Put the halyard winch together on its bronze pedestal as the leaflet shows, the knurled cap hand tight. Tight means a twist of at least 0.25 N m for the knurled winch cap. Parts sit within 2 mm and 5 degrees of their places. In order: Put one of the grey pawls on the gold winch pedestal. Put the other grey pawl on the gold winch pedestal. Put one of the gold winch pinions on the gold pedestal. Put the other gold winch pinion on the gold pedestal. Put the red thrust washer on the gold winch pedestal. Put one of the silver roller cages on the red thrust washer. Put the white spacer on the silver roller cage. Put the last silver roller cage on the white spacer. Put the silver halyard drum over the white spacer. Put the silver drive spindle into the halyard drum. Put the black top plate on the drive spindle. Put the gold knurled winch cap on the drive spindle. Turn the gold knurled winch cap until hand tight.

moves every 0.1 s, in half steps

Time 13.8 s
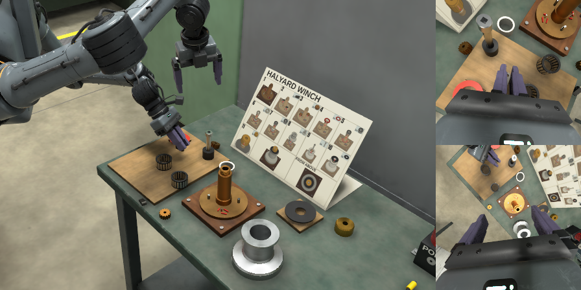C536 R496667542507599513595490529094e459603467 L488747579558577472456500410012e386715641

L589488438e588496440
L581488428e581490440
L574492421e575488439
L564496414e569484439
L557498410e561480438
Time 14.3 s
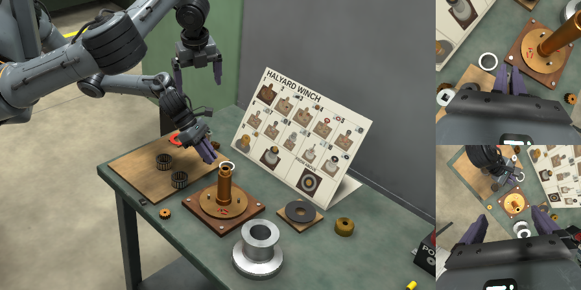C536 R496667542507599513595490529094e459603467 L508744561557577472456500410012e408712624

L553498408e557476436
L548502411e553474438
L535512436500502500500e535480454
L519520465
L507516486
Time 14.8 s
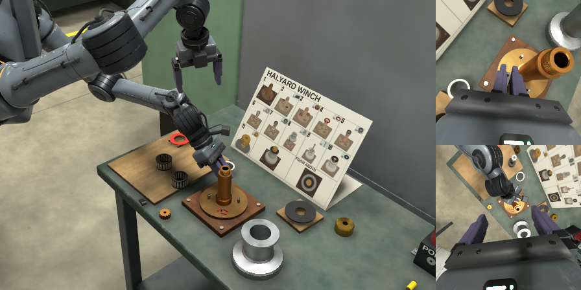C536 R496667542507599513595490529094e459603467 L520746538557577471455500411012e420706609

hold
L500502500
hold
hold
hold
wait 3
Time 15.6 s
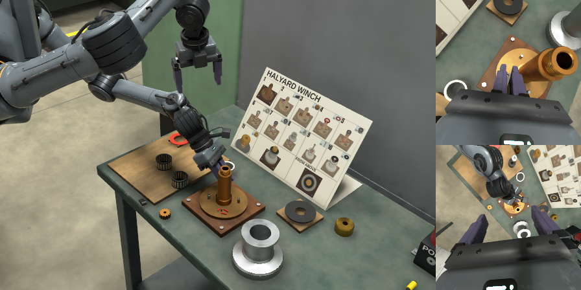C536 R496667542507599513595490529094e459603467 L520747538557577471455500411012e420706609

L500506500500498498500
L498512500
L498514500
L500514500
L502514500
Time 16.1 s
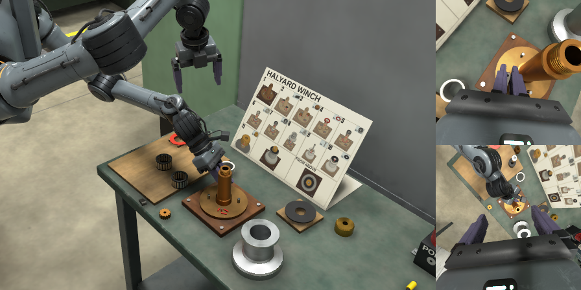C536 R496667542507599513595490529094e459603467 L520750538558576472456500410012e420707610

L500514500
hold
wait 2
L500500500500500500510
L500500500500500500505
hold
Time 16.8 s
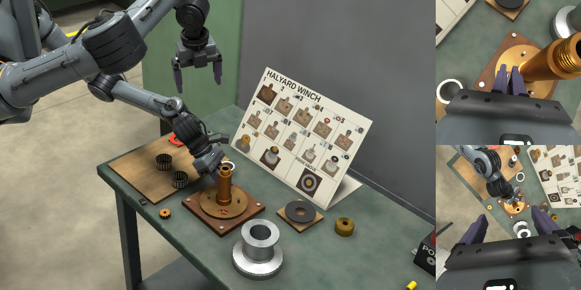C536 R496667542507599513595490529094e459603467 L520752538558576472456500410012e420707610

hold
hold
hold
hold
hold
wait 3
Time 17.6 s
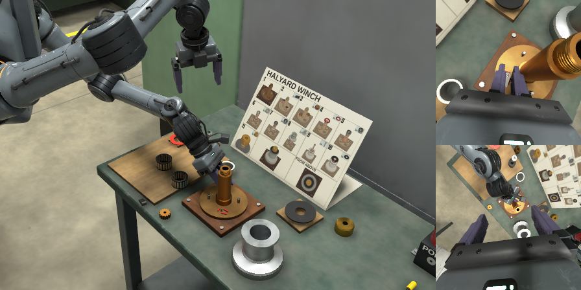C536 R496667542507599513595490529094e459603467 L520752538558576472456500410017e420707610

R489518491506504500460e494500472 L483492511
R475540482512508503460e490506441 L466480522500502498500
R460562471518510505460e494532415 L455472539498508498500
R452576465522512506500e495560399 L452462557498514500500
R449584462524514508460e489574395 L455458569498520498500
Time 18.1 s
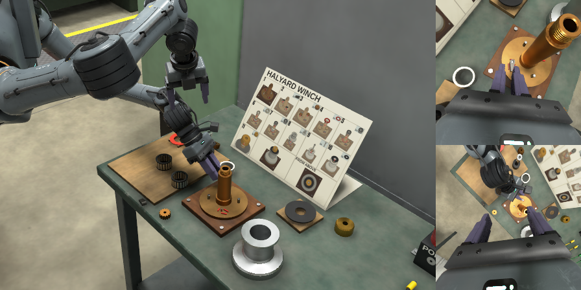C536 R489680536506597525597489521070e458610450 L511746546557575468451500413017e412711619

R449584462524516508471 L457458573498524498500
R449582462524516506500 L457458575498524498500
R449582462526516506500 L459456575498524498500e478492557
R449582460526514506500 L457458575498524500500e480488557
R449582460524514506500 L457458575498524500500e481478565
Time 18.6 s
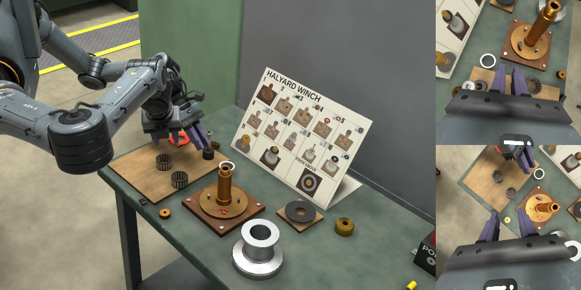C536 R474703526506589546600492504041e448631424 L499734567551573455433500426017e405710636

R449582462524516506500 L456462577498526498500e480458587
R450582464526518506500 L456468581498526498500e475442602
R454578473526520502500 L454478581496526500500e467438600
R459570481526524498500 L457486575496524500500e462444582
R465560489527526494500 L466490558496520500500
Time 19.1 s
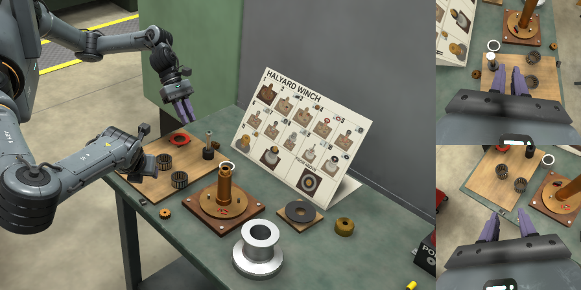C536 R461725518514576564599496483041e427647407 L487726588540571442418500443017e396696660

R472552496525528492500 L477496540498514500500
R476544502523528492500 L489500519
R479540507523528490500
R483536509521530487500
R485534511519530487500
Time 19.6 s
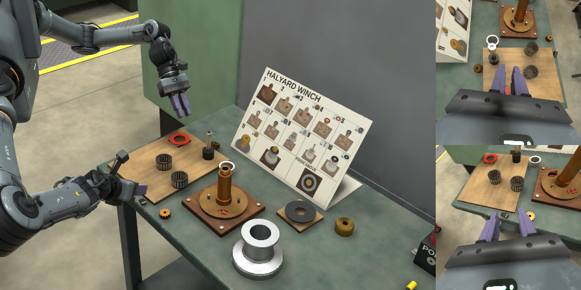C536 R454737518539559571590493456041e419657404 L484726594537571439415500448017e393694664

R487530515521530487500
R487528515521530485500
R485528515519530485500
R487526517519530485500
R487526519519532485500e484616559
